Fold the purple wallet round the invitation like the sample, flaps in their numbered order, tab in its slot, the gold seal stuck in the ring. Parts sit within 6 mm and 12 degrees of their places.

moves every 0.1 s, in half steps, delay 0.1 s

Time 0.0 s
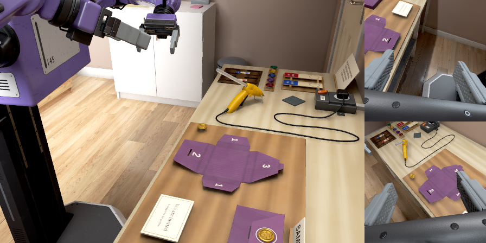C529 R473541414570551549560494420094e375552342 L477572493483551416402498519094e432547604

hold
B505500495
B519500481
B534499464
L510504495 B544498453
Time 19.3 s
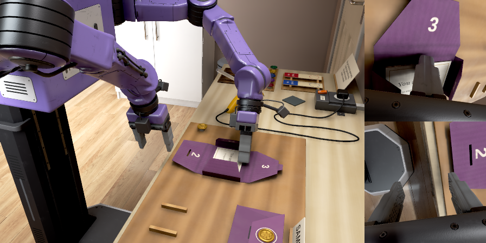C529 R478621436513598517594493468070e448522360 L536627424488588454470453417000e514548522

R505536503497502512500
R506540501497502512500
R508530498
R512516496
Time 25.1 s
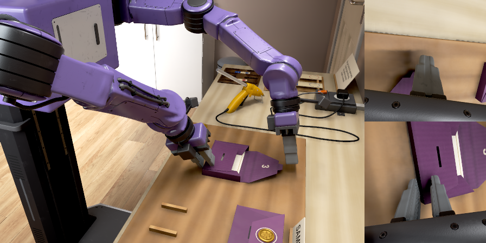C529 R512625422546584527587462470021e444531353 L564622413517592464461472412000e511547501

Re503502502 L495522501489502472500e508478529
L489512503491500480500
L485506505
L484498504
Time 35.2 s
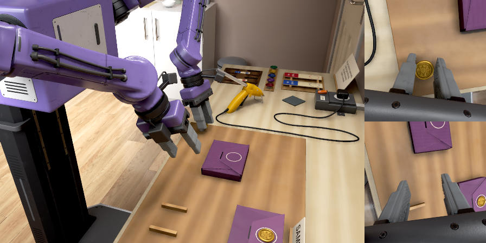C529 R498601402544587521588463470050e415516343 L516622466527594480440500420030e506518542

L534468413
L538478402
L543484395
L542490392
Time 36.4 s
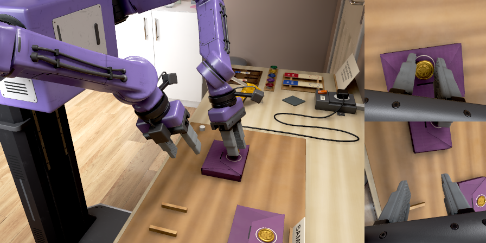C529 R498601401544587521588463470050e415515343 L532619425527594480440500420030e510525508

hold
hold
L502510501
L502518501498498499500
L502522501
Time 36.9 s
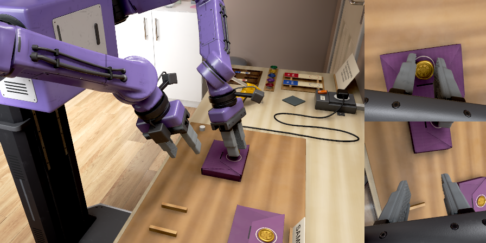C529 R498601401544587521588463470050e415516343 L532620425527594480440500420030e510526508

L500518500
L500512500
hold
hold
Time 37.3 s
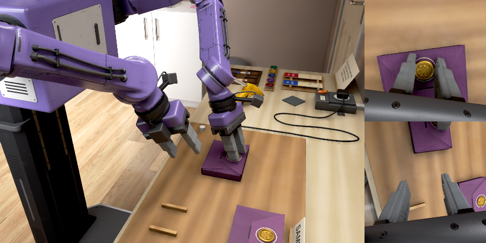C529 R498601401544587521588463470050e415516343 L532623425528594479441500419030e510527507

L500500500500500500510
hold
hold
hold
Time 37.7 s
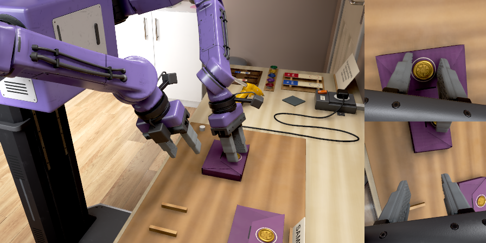C529 R498601401544587521588463470050e415516343 L532623425528594479441500419040e510527507

hold
L499490502
L500480500
hold
L501490498
hold
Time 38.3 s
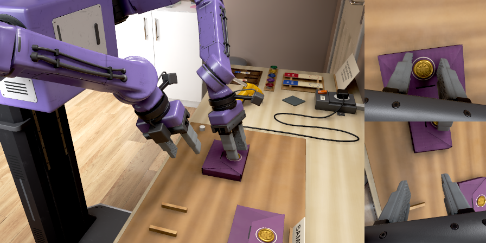C529 R498601401544587521588463470050e415516343 L532621425528594479441500419040e510526508

L503500499
hold
L500500500500500500460
hold
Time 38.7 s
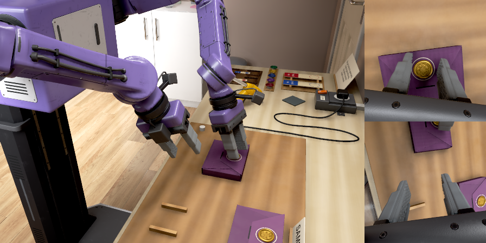C529 R498601401544587521588463470050e415516343 L533621425528594479441500419040e510526508

hold
hold
L500504500
L500510500
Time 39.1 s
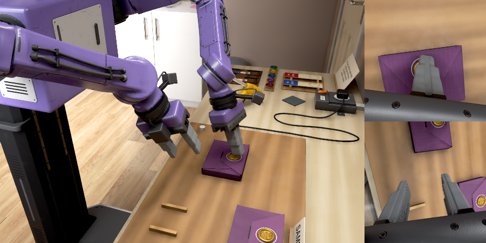C529 R498601401544587521588463470050e415516343 L533620424528594479441500419000e510526508

L500514500
L500512500
L499510502
hold
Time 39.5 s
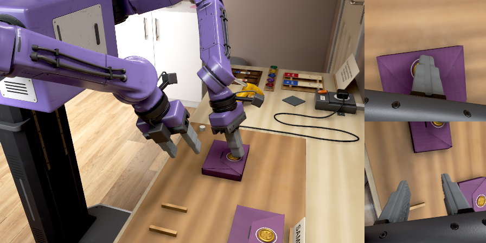C529 R498601401544587521588463470050e415515343 L533622424528594479441500419000e510527507

hold
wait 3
L500496500
L499486506
L494462529
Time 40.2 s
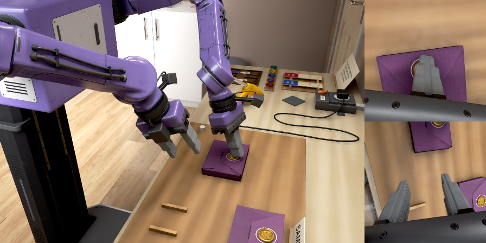C529 R498601401544587521588463470050e415516343 L532622424528594479441500419000e510527507

L489440557497498501500e494446564
Re499506497 L485432582490492501500
L483438597485486502540
L482446606482482503540
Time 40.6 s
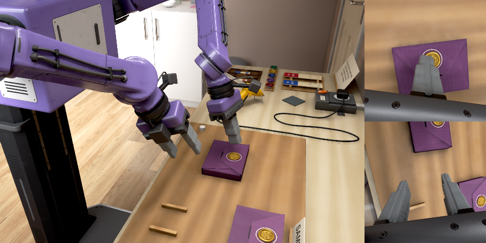C529 R498601401544587521588463470050e415516343 L531613434528593477443497418000e509518521

L482452611479480504540
L481456612479480504540
L480460610479480504540
L483464597482484503527
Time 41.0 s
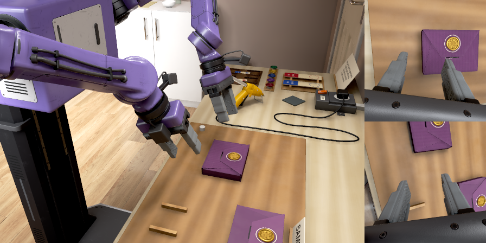C529 R498601401544587521588463470050e415516343 L528605453530590469452486413079e504516547

L486472578486486501500
L491484546
L496492521497496501500
hold
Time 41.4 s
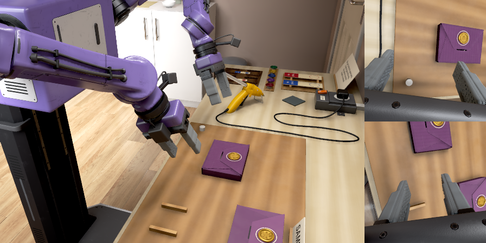C529 R498601402544587521588463470050e415516343 L526600465532588464459478411094e497518561

hold
hold
L499500502
hold
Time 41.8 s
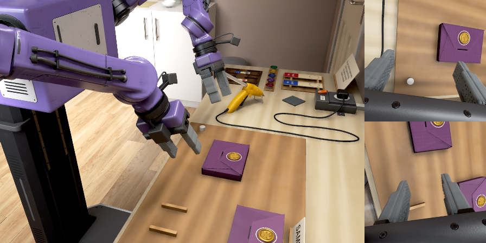C529 R498601401544587521588463470050e415516343 L526600465531588464459478411094e497518561

hold
hold
hold
hold
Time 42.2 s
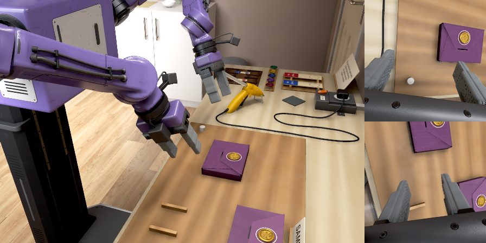C529 R498601401544587521588463470050e415516343 L526600465531588464459478411094e497518561

hold
hold
hold
hold
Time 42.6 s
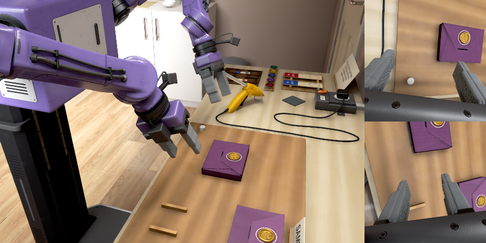C529 R498601401544587521588463470050e415516343 L526600465531588464459478411094e497518561

done
